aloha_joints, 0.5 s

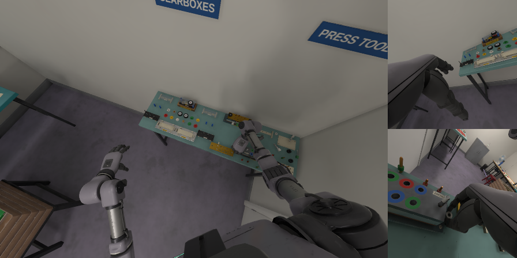R joints 5 21 67 48 -101 -136, 292 -375 15, -1 0 -100, -59 81 1, 7, tips 15 31 124, 22 63 126, 5 43 75, -11 40 67, -27 38 59. L joints -14 14 123 22 -58 -7, 435 276 231, 21 -9 -97, -94 24 -23, 96, tips 15 12 123, 26 -105 124, 5 -106 125, -16 -106 122, -40 -102 103. Torso joints 646. Base. Camera 212 -19 933, 34 -13 -93, -35 -94 0
[-0.247, 0.247, 2.149, 0.383, -1.021, -0.117, 1.00, 0.015, 0.012, 0.123, 0.026, -0.105, 0.124, 0.005, -0.106, 0.125, -0.016, -0.106, 0.122, -0.040, -0.102, 0.103, 0.090, 0.361, 1.169, 0.832, -1.756, -2.367, 0.07, 0.015, 0.031, 0.124, 0.022, 0.063, 0.126, 0.005, 0.043, 0.075, -0.011, 0.040, 0.067, -0.027, 0.038, 0.059, 0.646, 0.000, 0.000, 0.000]

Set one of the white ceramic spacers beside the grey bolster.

[-0.246, 0.248, 2.150, 0.383, -1.022, -0.116, 1.00, 0.015, 0.012, 0.123, 0.026, -0.105, 0.124, 0.005, -0.106, 0.125, -0.016, -0.106, 0.122, -0.040, -0.102, 0.103, 0.091, 0.359, 1.160, 0.826, -1.743, -2.375, 0.00, 0.016, 0.038, 0.122, 0.021, 0.053, 0.123, 0.005, 0.043, 0.073, -0.011, 0.040, 0.065, -0.027, 0.038, 0.058, 0.645, 0.000, 0.000, 0.000]
